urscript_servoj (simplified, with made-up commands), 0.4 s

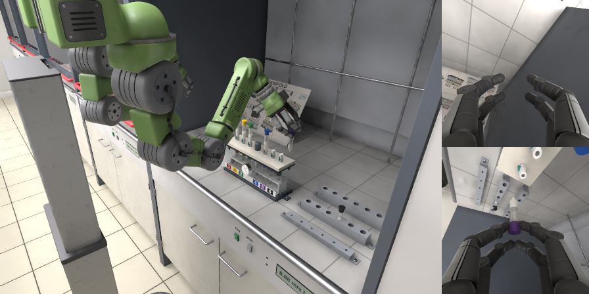R joints -19 11 40 85 73 150 76, 579 -200 280, 38 -55 -74, 83 56 1, 12, tips 18 -15 146, 18 13 146, -18 6 144, -18 -9 144. L joints 30 -4 65 76 122 146 32, 510 445 269, 36 21 -91, -50 86 0, 36, tips 19 26 147, 18 -26 147, -18 -26 147, -18 26 147. Torso joints 835. Base. Camera -159 -802 695, 52 72 -46, 81 -59 -1
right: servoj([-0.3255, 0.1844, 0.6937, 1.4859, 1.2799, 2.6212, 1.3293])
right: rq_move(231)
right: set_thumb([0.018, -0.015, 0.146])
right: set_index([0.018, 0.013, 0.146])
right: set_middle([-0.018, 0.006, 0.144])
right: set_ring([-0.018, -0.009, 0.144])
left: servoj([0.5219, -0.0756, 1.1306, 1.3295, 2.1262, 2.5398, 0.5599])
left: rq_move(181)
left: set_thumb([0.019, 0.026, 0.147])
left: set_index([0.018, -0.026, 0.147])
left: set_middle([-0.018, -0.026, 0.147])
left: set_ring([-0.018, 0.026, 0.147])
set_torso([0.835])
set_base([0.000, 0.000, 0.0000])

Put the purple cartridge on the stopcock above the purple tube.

right: servoj([-0.4787, 0.2385, 0.6901, 1.3629, 1.1387, 2.7239, 1.3866])
right: rq_move(255)
right: set_thumb([0.018, -0.012, 0.145])
right: set_index([0.018, 0.006, 0.144])
right: set_middle([-0.018, 0.004, 0.144])
right: set_ring([-0.018, -0.008, 0.144])
left: servoj([0.5207, -0.0764, 1.1320, 1.3296, 2.1252, 2.5412, 0.5597])
set_base([0.000, 0.000, 0.0004])
